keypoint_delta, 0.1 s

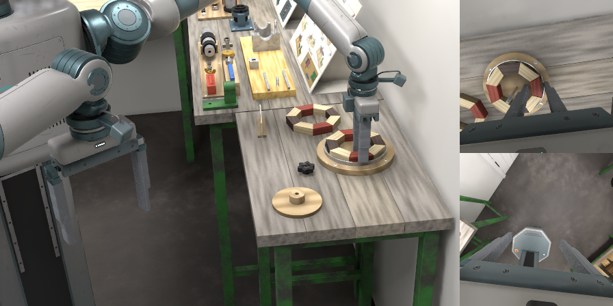R -244 680 957, 0 100 0, -81 0 -59, 128. L 266 916 1517, 0 100 0, 8 0 -100, 43. Base. Camera 1760, -3 51 86, 100 6 0

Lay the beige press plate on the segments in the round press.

R500500500500500500500500500 L499487499500501489497501511 B500500500
